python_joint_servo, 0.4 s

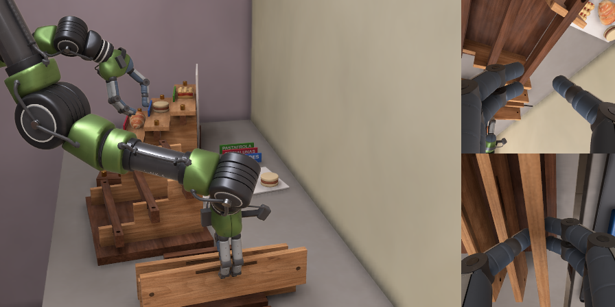R joints 28 17 65 38 -103 60, 505 -366 125, 2 5 -100, 5 -100 -5, 8, tips 0 -12 144, 12 13 146, -12 13 146. L joints -24 -34 138 144 56 69, 377 144 306, 40 -21 -89, 82 51 25, 30, tips 0 24 145, 12 -23 147, -12 -23 147. Torso joints 816. Base. Camera 308 -1334 753, 19 91 -37, 98 -21 0
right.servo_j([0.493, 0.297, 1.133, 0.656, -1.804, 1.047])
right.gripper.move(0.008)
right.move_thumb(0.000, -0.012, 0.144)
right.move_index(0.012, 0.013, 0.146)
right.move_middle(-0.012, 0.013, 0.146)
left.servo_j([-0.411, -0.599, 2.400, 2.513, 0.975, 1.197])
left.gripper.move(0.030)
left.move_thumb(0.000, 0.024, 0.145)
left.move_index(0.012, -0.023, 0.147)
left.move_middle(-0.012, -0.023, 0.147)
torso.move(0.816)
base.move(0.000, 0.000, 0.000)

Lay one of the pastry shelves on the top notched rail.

right.servo_j([0.339, 0.108, 1.548, 0.468, -1.778, 1.070])
right.gripper.move(0.000)
right.move_thumb(0.000, 0.007, 0.135)
right.move_index(0.012, -0.003, 0.139)
right.move_middle(-0.012, -0.003, 0.139)
left.move_middle(-0.012, -0.023, 0.146)
